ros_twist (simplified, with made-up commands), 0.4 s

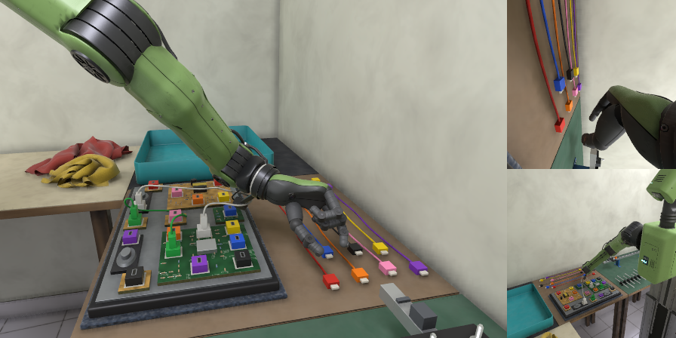R -38 -729 71, -83 -18 -52, 12 -98 15, 16, tips 15 25 124, 15 68 125, 6 44 74, -10 40 66. Base. Camera -485 -531 359, 93 -16 -32, -17 -99 -1

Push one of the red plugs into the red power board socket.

twist: {linear: {x: 0.001, y: 0.000, z: -0.047}, angular: {x: 0.12, y: -0.08, z: -0.01}}
gripper: {position: 0.016}
thumb: {thumb_x: 0.000, thumb_y: 0.000, thumb_z: 0.000}
index: {index_x: 0.000, index_y: 0.000, index_z: 0.000}
middle: {middle_x: 0.000, middle_y: 0.000, middle_z: 0.000}
ring: {ring_x: 0.000, ring_y: 0.000, ring_z: 0.000}
cmd_vel: {linear: {x: 0.000, y: 0.000}, angular: {z: 0.000}}
